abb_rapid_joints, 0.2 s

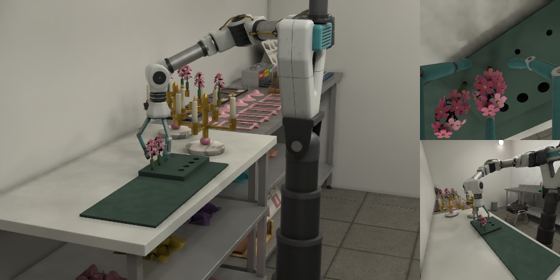R joints 88 38 -113 76 -86 65 8, 580 -195 59, 0 0 -100, -87 -49 0, 65, tips 0 -39 199, 34 20 199, -33 19 199. Torso joints 487. Base. Camera -466 1800 728, 38 -89 -26, -92 -39 0
MoveAbsJ [87.5,38.0,-113.5,76.1,-85.9,65.3,8.0], vmax, fine, tool0;
g_MoveTo 65.0;
Set_thumb [0.0,-39.3,199.0];
Set_index [33.6,19.7,199.3];
Set_middle [-33.4,19.1,199.3];
Set_torso [487.4];
Set_base [0.0,0.0,0.0];

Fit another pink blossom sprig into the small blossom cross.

MoveAbsJ [86.9,37.8,-113.6,75.9,-86.4,64.5,8.2], vmax, fine, tool0;
g_MoveTo 65.6;
Set_thumb [0.0,-39.5,199.0];
Set_index [33.8,20.0,199.3];
Set_middle [-33.7,19.2,199.4];
Set_base [0.1,0.2,0.0];
